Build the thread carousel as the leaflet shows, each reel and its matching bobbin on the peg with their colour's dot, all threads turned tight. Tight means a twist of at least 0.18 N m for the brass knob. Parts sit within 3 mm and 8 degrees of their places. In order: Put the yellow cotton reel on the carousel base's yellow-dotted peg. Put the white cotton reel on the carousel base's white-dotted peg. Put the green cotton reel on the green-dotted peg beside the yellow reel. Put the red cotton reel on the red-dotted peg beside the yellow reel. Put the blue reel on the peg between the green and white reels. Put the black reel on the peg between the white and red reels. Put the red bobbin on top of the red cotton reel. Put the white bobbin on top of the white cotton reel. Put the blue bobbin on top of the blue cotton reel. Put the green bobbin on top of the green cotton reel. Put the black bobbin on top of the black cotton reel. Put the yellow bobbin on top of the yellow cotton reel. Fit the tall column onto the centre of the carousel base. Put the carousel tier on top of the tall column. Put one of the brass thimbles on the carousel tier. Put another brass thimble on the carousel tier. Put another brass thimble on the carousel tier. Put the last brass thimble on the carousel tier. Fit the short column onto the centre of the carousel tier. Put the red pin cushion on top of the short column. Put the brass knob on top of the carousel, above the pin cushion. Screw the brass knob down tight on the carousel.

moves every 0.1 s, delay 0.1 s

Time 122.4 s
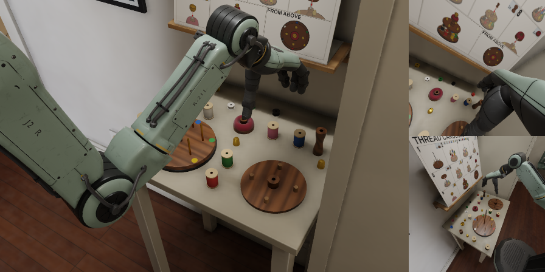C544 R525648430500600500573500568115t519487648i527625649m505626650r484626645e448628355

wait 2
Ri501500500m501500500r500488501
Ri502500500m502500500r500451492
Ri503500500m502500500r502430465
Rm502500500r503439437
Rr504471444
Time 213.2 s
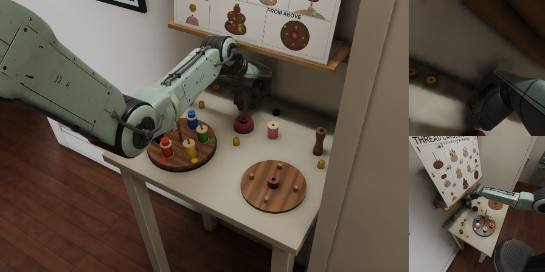C544 R517691479500600500574500568043t519525649i531587650m509587650r487549580e456618382

R500507499
R500504499
hold
R500501500t500499500m500501500
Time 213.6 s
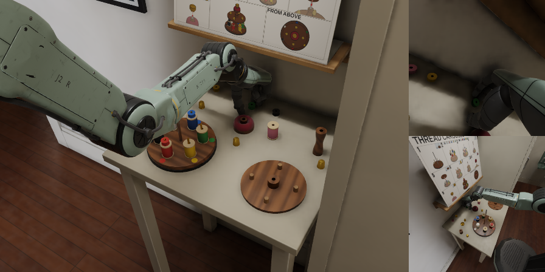C544 R517694479500600500573500568043t519525649i531587650m509587650r487549580e456618382

Rt500499499m500501499
hold
Rt500504500i500498500m500498500
Rt500508500i500494500m500493500
R500500500t500511500i500491500m500490500
Rt500512500i500489500m500489500
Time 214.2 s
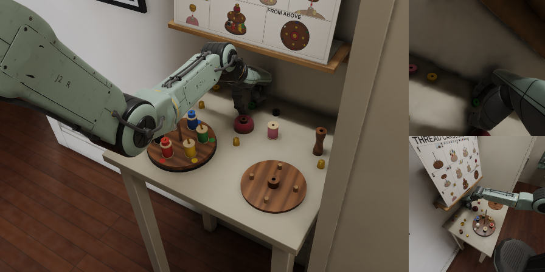C544 R517694479500600500574500568036t519529649i531584650m509583650r487549580e456618382

Rt500511500i500489500m500489500
Rt500501500i500497500m499500500
Rt501504499i499496499m500497499r500500499
Rt501508497i499495498m500495498r500500496
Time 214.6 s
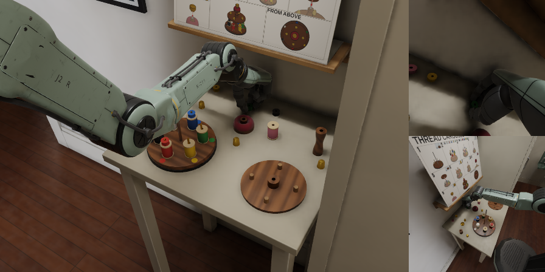C544 R517694479500600500573500568017t519538649i531574650m508575650r487549580e456618382

Rt501511497i499493498m500493498
Rt501507498i499495499m500496499r500500496
Rt500505499i499496499m500498500r500500497
Rr500500497
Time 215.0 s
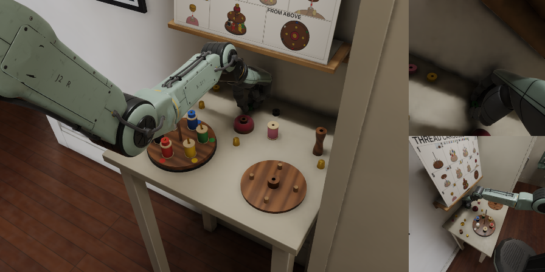C544 R517694479500600500574500568012t520541648i531572650m508572649r487549575e456618382

Rr500500497
R500499500t501506498r500501497
R500493499t501507498r500501497
R498486498m499497498r500501497
